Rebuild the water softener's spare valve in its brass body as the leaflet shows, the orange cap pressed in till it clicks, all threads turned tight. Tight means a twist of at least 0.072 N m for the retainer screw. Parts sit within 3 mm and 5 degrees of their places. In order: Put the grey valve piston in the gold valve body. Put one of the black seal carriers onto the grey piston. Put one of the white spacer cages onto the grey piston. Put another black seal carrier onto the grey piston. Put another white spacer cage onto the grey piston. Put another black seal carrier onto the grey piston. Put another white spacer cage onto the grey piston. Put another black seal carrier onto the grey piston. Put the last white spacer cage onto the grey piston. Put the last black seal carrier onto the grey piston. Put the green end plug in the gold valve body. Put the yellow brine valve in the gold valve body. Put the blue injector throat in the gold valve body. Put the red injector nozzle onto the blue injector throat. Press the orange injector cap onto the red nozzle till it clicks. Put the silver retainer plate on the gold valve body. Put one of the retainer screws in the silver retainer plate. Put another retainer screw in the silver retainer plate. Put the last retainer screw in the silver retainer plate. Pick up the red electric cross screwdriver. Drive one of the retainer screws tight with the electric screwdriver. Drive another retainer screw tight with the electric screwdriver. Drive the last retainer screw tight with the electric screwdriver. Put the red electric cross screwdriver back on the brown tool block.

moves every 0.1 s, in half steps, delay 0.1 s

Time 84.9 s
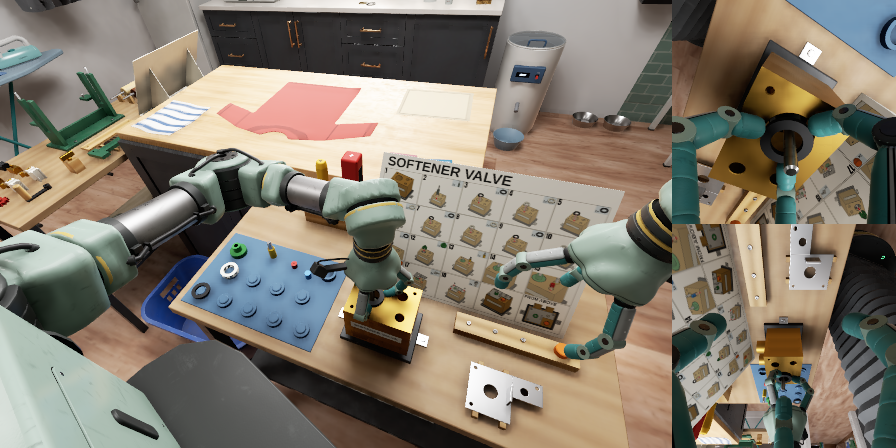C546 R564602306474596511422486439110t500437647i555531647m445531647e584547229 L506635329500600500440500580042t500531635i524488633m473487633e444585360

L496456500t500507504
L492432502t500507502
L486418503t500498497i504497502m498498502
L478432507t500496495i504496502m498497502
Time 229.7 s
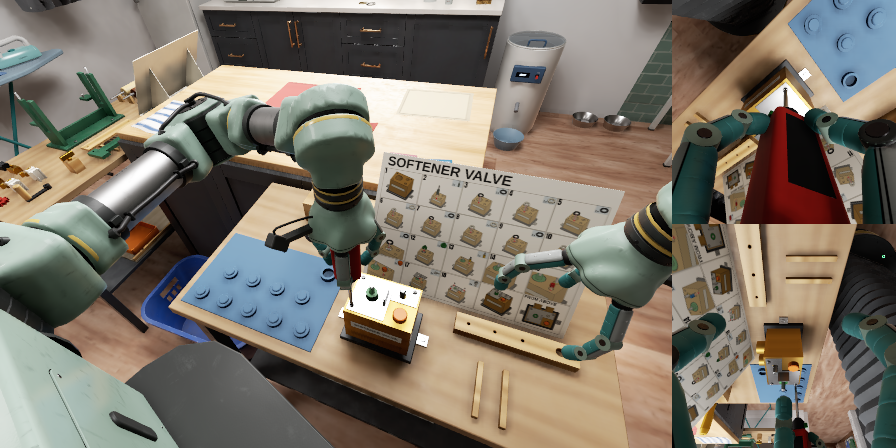C546 R564603306474596511422486439109t500437647i555532647m446531646e584549229 L496601324501600502416499554038t500529646i518489645m474484646e443563364

L496516500
hold
hold
L496516500
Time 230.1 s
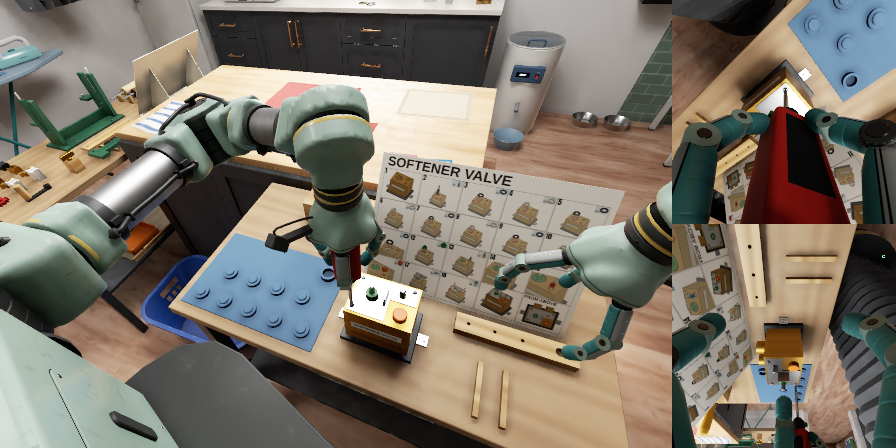C546 R564603306474596511422486439109t500437647i555532647m446531646e584549229 L496602324501600502416499554038t500529646i518489645m474484646e443563364

hold
hold
L496516500
hold
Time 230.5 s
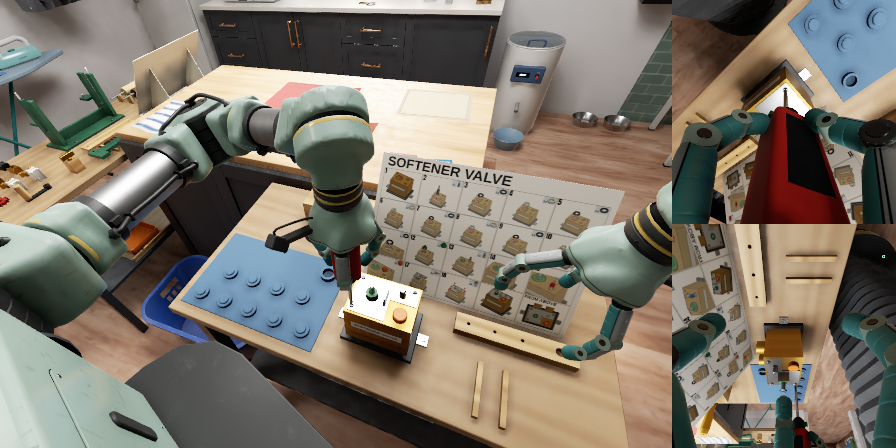C546 R564603306474596511422486439109t500437647i555532647m446531646e584549229 L496602324501600502416499554038t500529646i518489645m474484646e443563364

hold
hold
hold
hold
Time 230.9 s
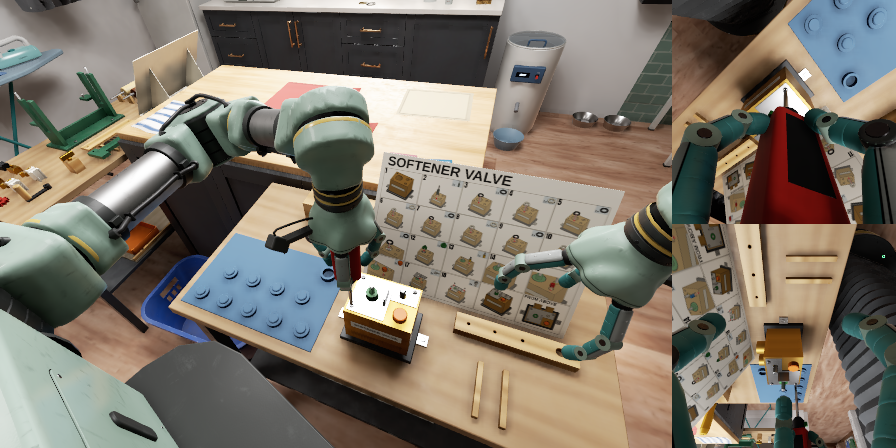C546 R564603306474596511422486439109t500437647i555532647m446531646e584549229 L496602324501600502416499554038t500529646i518489645m474484646e443563364

hold
hold
L498514500
hold
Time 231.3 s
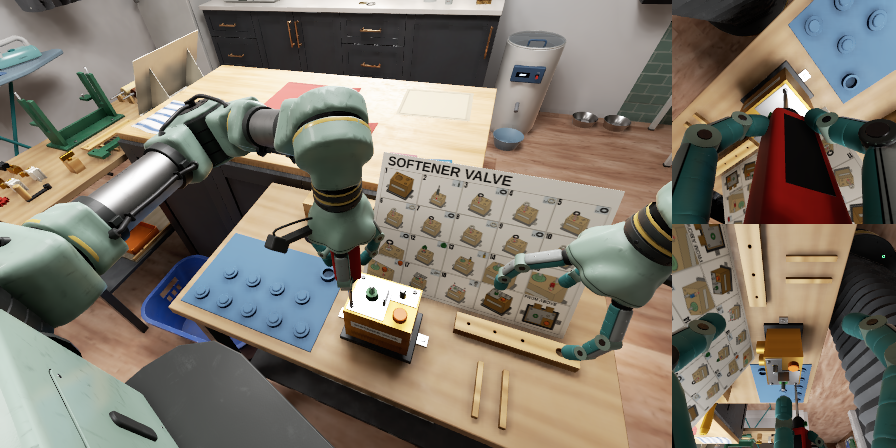C546 R564603306474596511422486439109t500437647i555532647m446531646e584549229 L495602324500600501415500553038t500529646i516486645m472486646e443563364

hold
hold
hold
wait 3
L500510500502490498500
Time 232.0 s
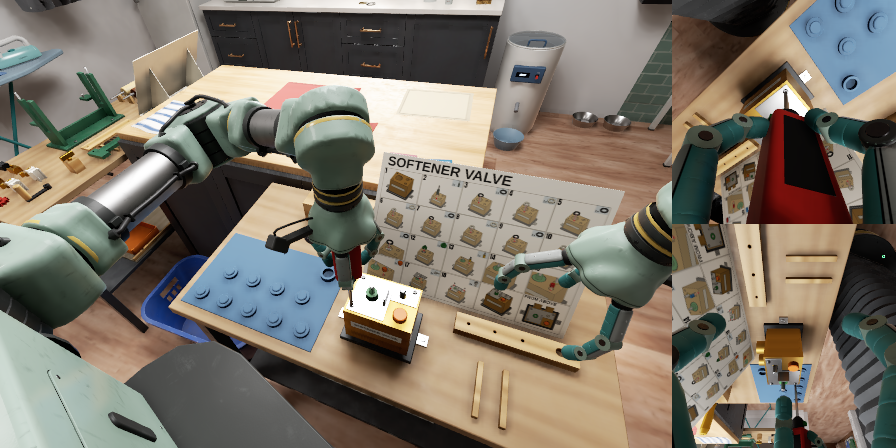C546 R564603306474596511422486439109t500437647i555532647m446531646e584549229 L495602324500600501415499553038t500529646i515486645m471486646e443563364

L500506500502476498500
L500502500500464498500
L500496500500462500500
L498480500500472500500
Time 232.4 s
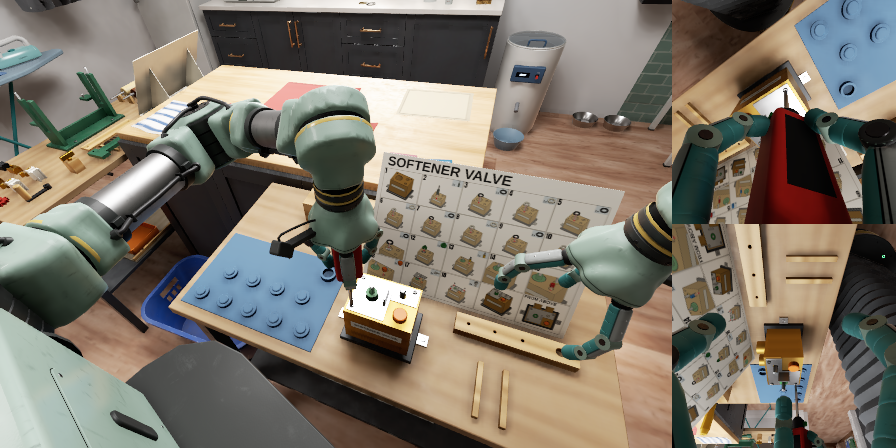C546 R564603306474596511422486439109t500437647i555532647m446531646e584549229 L496602324500600501409500540038t500529646i516488645m472485646e443564364

L494464502m529517484
L487454511502498498500
L476460527502506500500
L463476554500512500500i476515483m529518484
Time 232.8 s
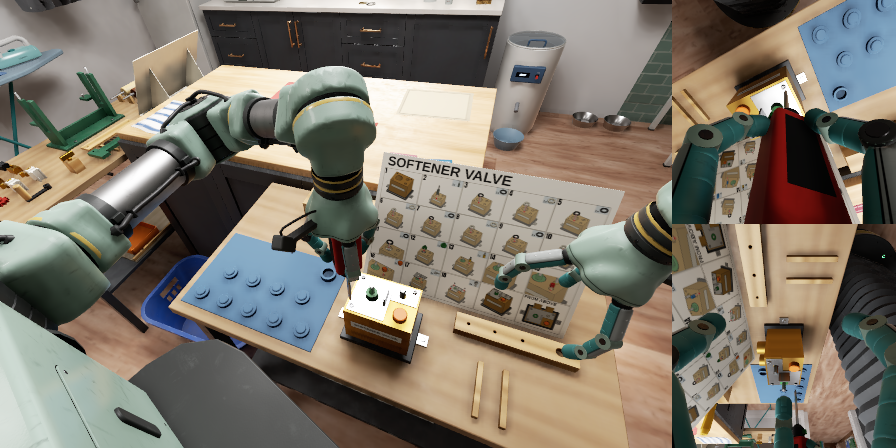C546 R564603306474596511422486439109t500437647i555532647m446531646e584548229 L495597325500600501405500532038t500529646i516488645m472485646e444562364

L449488581500518500500
L436496603500522500500
L433498616500526500500
L439500623500528500500
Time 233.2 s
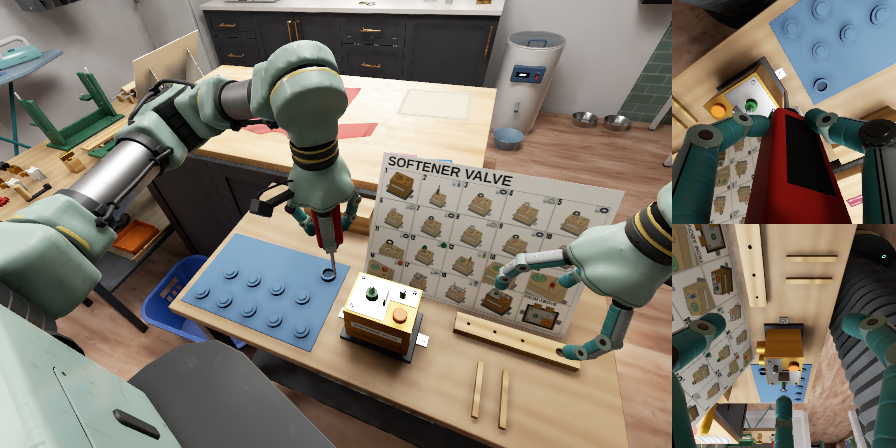C546 R564603306474596511422486439109t500437647i555532647m446531646e584548229 L487596338500600501409499542038t500529646i516488645m472485646e430558368

L453502628500528500500
L473506631502528500500i476514483m528518484
L493508632502530500500
L517510631502530500500
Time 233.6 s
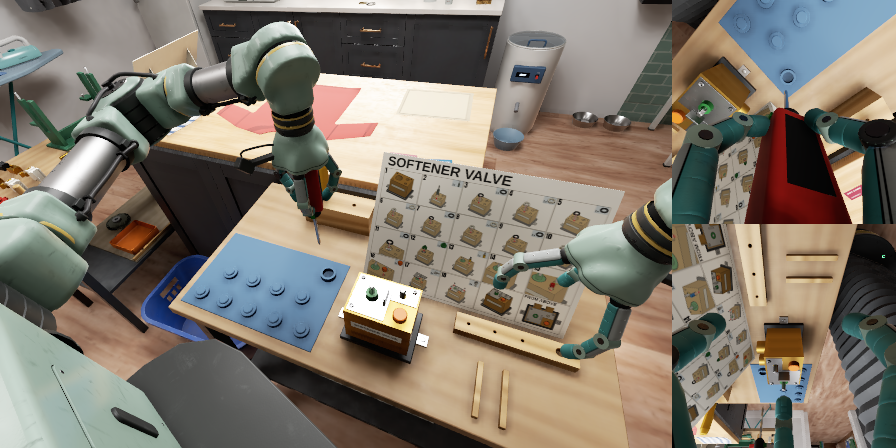C546 R564603306474596511422486439109t500437647i555532647m446531646e584548229 L480597360500600501417500556038t500529646i516487645m472485646e413555369

L535512628502530500500
L553514623502528500500
L563516618502528500500
L570514612502526498500i475513483m528519484
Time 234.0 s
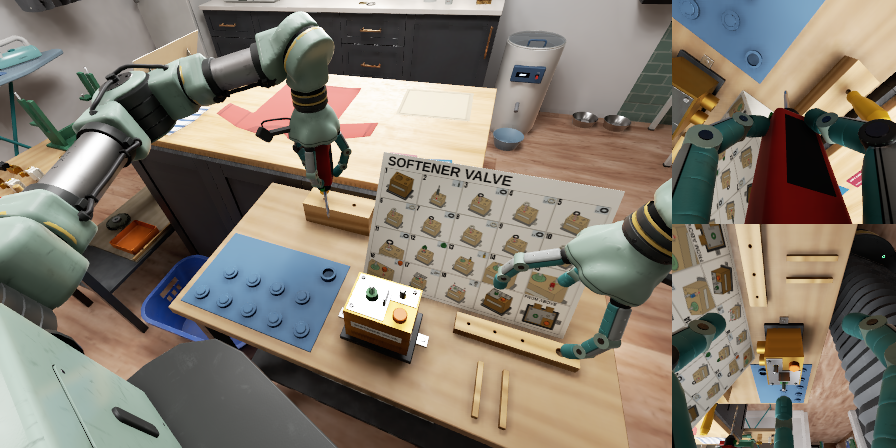C546 R564603306474596511422486439109t500437647i555532647m446531646e584548229 L485600383500600500428500569038t500529646i516487645m472485646e415553369

L568514606504524498500
L559518589504522498500
L546522567504518500500
L530532540
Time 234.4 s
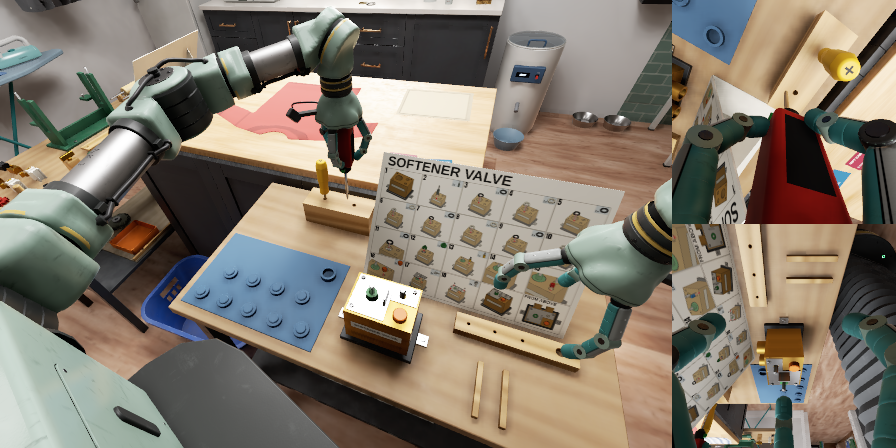C546 R564603306474596511422486439109t500437647i555532647m446531646e584548229 L496603401501600500439500579038t500529646i516487645m472486646e431552367

L515536519
L506528504
hold
hold
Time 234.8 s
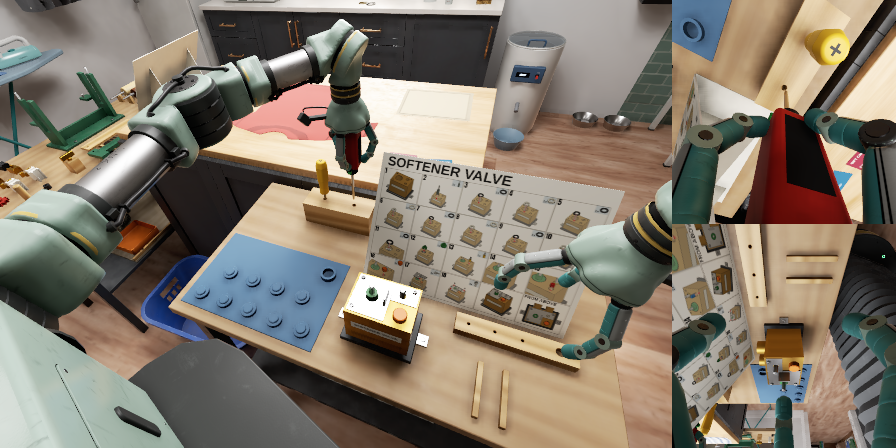C546 R564603306474596511422486439109t500437647i555532647m446531646e584548229 L499609405500600501441499581038t500529646i516487645m472486646e439555365

hold
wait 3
L498496494
L498496492
Li475512483m528520484
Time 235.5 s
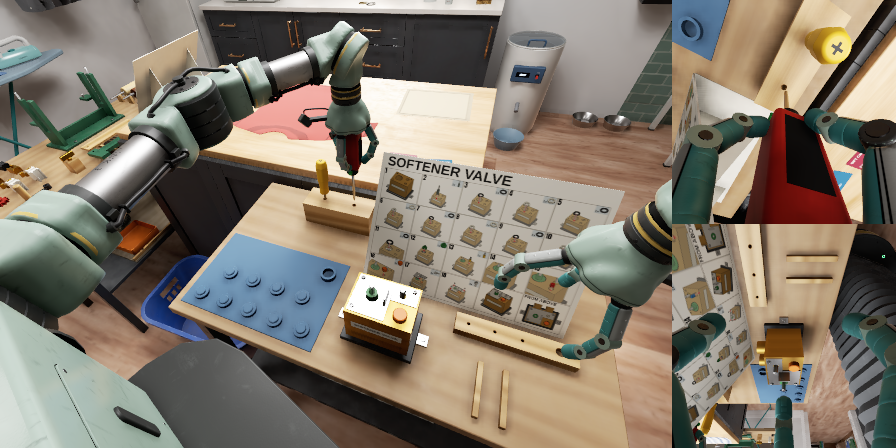C546 R564603306474596511422486439109t500437647i555532647m446531646e584548229 L499610405500600501441499581038t500529646i516487645m472486646e439555365

hold
hold
L496502498500506500500
L494508496500512500500
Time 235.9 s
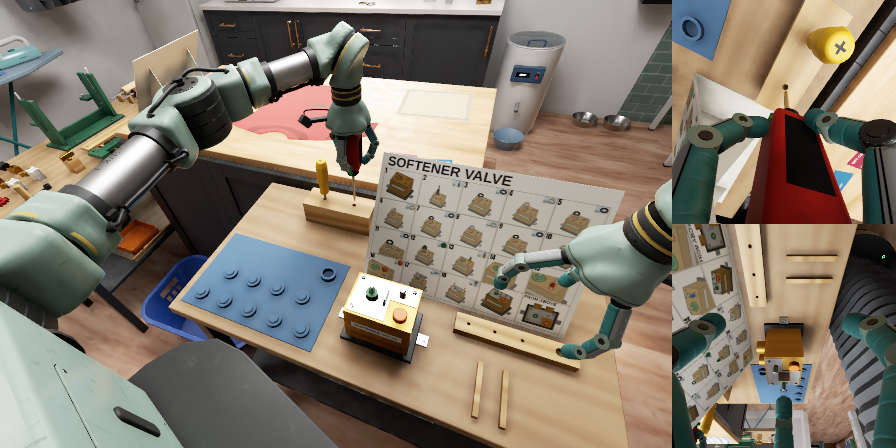C546 R564603306474596511422486439109t500437647i555532647m446531646e584548229 L499610405500600501441499581038t500529646i516487645m472486646e439555366

L494516496500514500500
L494516496500512500500
L496516496
L496514496
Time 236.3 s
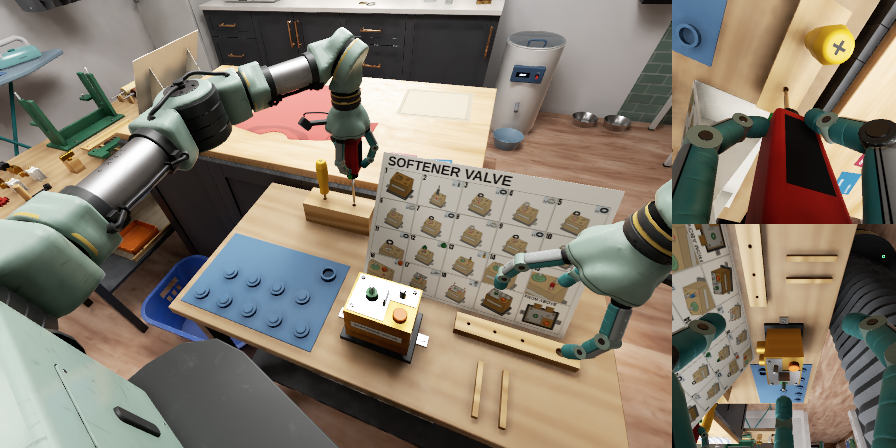C546 R564603306474596511422486439109t500437647i555532647m446531646e584548229 L499612405500600501447499584038t500529646i516487645m472486646e438557366

L498510496
hold
hold
hold
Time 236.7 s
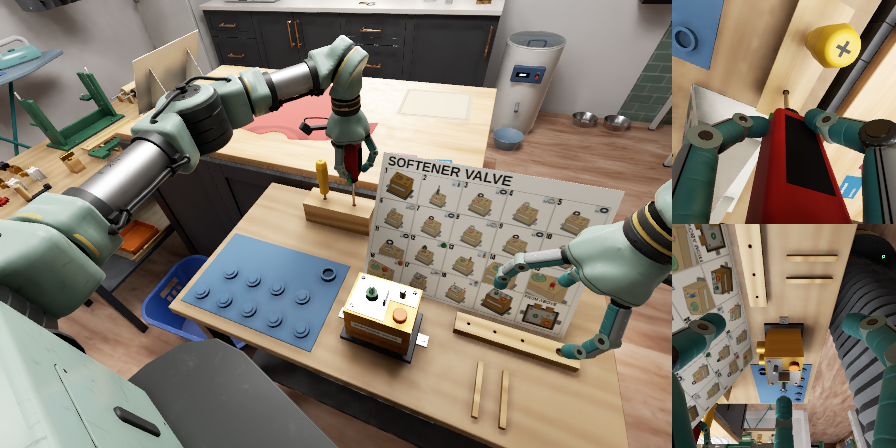C546 R564603306474596511422486439109t500437647i555532647m446531646e584548229 L499615405500600501448499585038t500529646i516487645m472486646e438558366

hold
L496512496
L496532496
L496554496
L498562496
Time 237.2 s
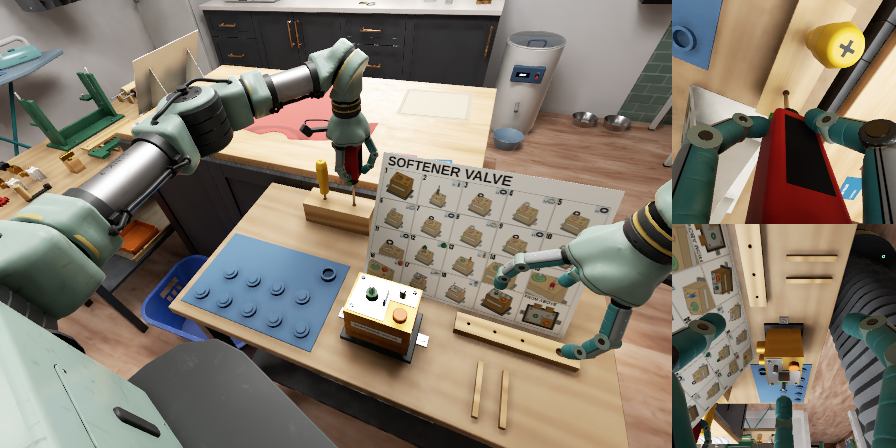C546 R564603306474596511422486439109t500437647i555532647m446531646e584548229 L499617405500600501448499585038t500529646i516487645m472486646e438559366

L498556498
L498542496
L496522496
hold
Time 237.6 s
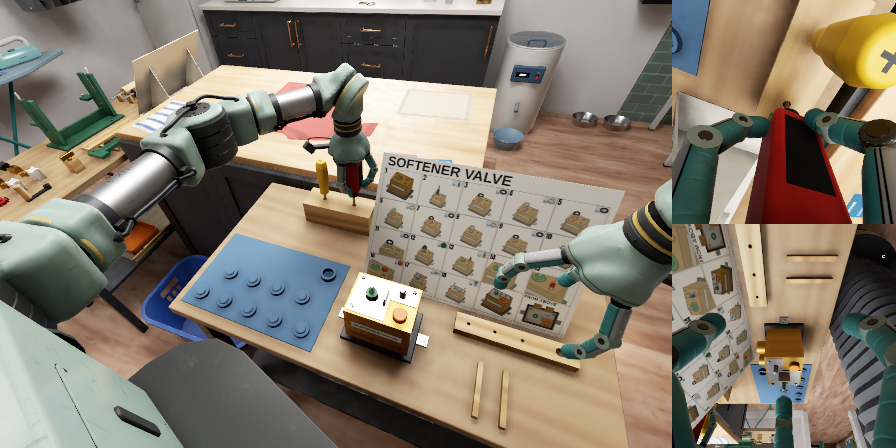C546 R564603306474596511422486439109t500437647i555532647m446531646e584548229 L499628405500600501448499585038t500529646i515487645m472486646e438566366

Li475512483m527521484
hold
hold
Lt500488496i486506493m515511494
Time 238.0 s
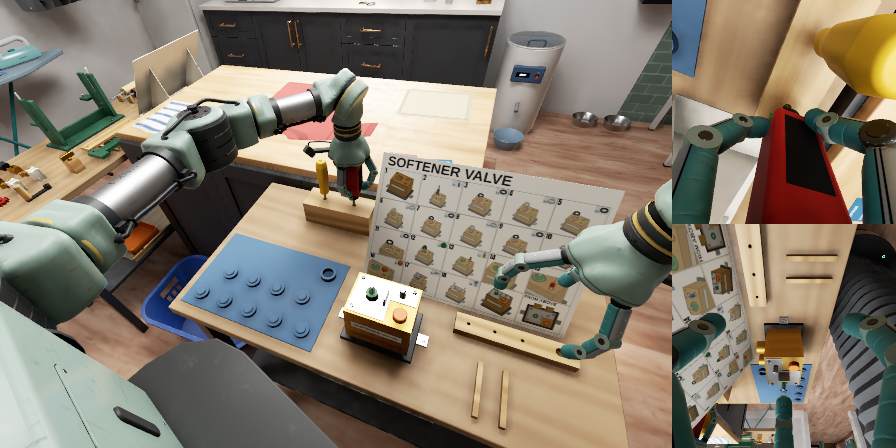C546 R564603306474596511422486439109t500437647i555532647m446531646e584548229 L499629404500600501448499585038t500529646i515487645m471486646e438567366

L498494498t500499500i500501500m501500500
Lt500501500i501499500m499499500
L498496496t500503500i502499500m498499500
L498496496t500503499i503498499m498499499
L498496496t500508500i511495501m494496500
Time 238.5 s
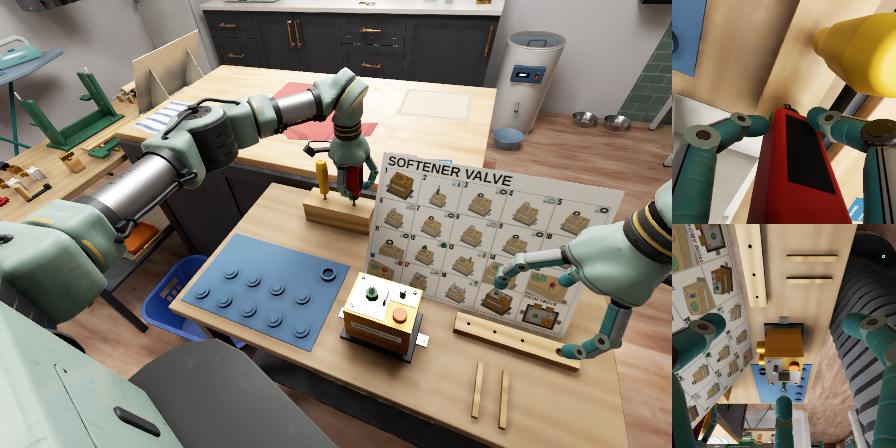C546 R564603306474596511422486439109t500437647i555532647m446531646e584548229 L499629405500600501448499585044t500532646i517486645m469484646e438566366

Lt500514500i519492501m490493500
L498498498t500510501i518493502m492494501
Lm497497500
L496494498t500501500i506498500m500499500
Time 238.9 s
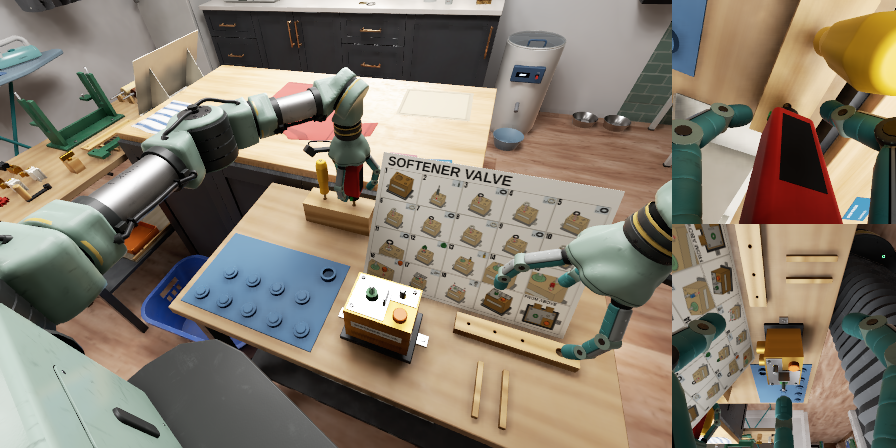C546 R564603306474596511422486439109t500437647i555532647m446531646e584548229 L499629405500600501448499585070t500544646i535478647m460478647e439566366

L496476496t500501500
L496452496i502500500
L498426496i501500500
L498410496
